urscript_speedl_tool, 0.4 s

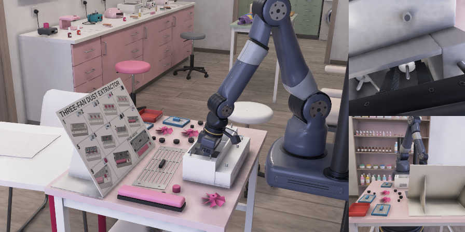R 117 681 1329, -18 98 5, -35 -2 -94, 30. Base. Camera 718, 1 35 94, 100 -2 0

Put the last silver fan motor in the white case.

speedl(in_tool([0.000, 0.000, 0.001, 0.00, -0.02, -0.01]), a=5)
rq_move(152)
set_base([0.000, 0.000, 0.000])
